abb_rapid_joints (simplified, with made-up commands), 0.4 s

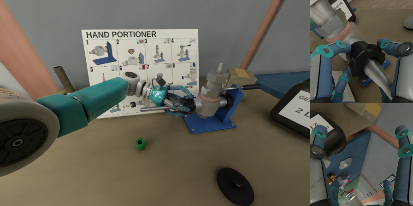R joints 20 90 -15 139 45 -80 96, 432 -428 1231, 72 -27 -64, 48 -48 74, 126, tips 0 -73 123, 72 0 123, 0 72 123, -72 0 123. L joints 42 -7 -8 43 79 -79 10, 462 -93 1008, -21 -94 -26, -96 14 25, 58, tips 0 41 123, 31 0 123, 0 -30 123, -38 0 123. Torso joints 630. Base. Head 2 37. Camera 163 3 1238, 80 3 -61, 4 -100 0
T_ROB_R: MoveAbsJ [20.4,89.8,-15.3,138.9,44.6,-80.3,95.5], v10, fine, tool0;
T_ROB_R: g_MoveTo 126.1;
T_ROB_R: Set_thumb [0.0,-72.6,123.2];
T_ROB_R: Set_index [72.4,0.0,123.3];
T_ROB_R: Set_middle [0.0,72.4,123.3];
T_ROB_R: Set_ring [-72.4,0.0,123.3];
T_ROB_L: MoveAbsJ [41.6,-7.4,-7.6,43.3,79.3,-79.4,10.2], v10, fine, tool0;
T_ROB_L: g_MoveTo 57.7;
T_ROB_L: Set_thumb [0.0,41.5,123.2];
T_ROB_L: Set_index [30.9,0.0,123.0];
T_ROB_L: Set_middle [0.0,-29.6,123.3];
T_ROB_L: Set_ring [-38.2,0.0,123.1];
Set_torso [629.9];
Set_base [0.0,0.0,0.0];
Set_head [2.3,37.2];

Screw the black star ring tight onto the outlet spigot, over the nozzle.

T_ROB_R: Set_middle [0.0,72.3,123.3];
T_ROB_L: MoveAbsJ [29.6,-4.7,-18.9,72.1,62.9,-68.0,-0.4], v300, fine, tool0;
T_ROB_L: g_MoveTo 40.0;
T_ROB_L: Set_thumb [0.0,41.3,123.1];
T_ROB_L: Set_index [30.8,0.0,123.2];
T_ROB_L: Set_middle [0.0,-22.0,123.3];
T_ROB_L: Set_ring [-37.8,0.0,122.9];
Set_base [0.1,0.0,0.0];
